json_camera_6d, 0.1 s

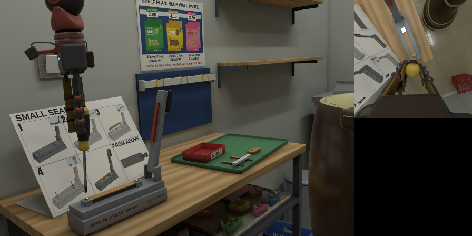R -226 14 763, 7 98 16, 42 12 -90, 30. Camera 380, -5 -98 -17
{"arm": {"position": [-0.226, 0.014, 0.763], "rotation": [0.906, -0.126, 0.403, 0.417, 0.120, -0.901], "gripper": 0.030}}

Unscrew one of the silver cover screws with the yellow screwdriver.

{"arm": {"position": [-0.229, 0.022, 0.753], "rotation": [0.914, -0.125, 0.387, 0.401, 0.122, -0.908], "gripper": 0.022}}
